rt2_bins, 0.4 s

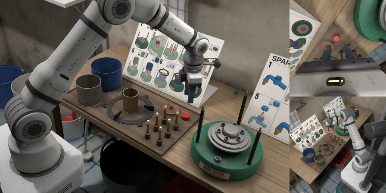R 618 -190 127, 0 0 -100, -67 -75 0, 43. Base. Camera -295 -703 884, 63 50 -60, 64 -76 4

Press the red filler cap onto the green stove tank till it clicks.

0 132 132 78 128 127 127 156 128 128 128
